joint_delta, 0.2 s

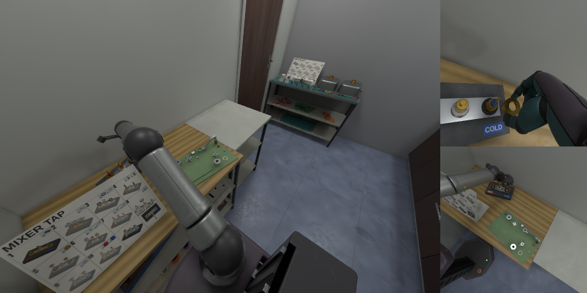R joints 3 57 -6 54 3 31 9, 798 -66 142, 3 6 -100, 97 -26 1, 17, tips 14 25 124, 15 68 125, 7 45 63, -10 43 56, -22 42 51. Torso joints 685. Base. Camera -3 90 756, 46 -56 -68, -77 -64 0

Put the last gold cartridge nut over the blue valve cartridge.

R482534491448498512521485t501514497i502486497m500500500r500500500l501499501 B500500500
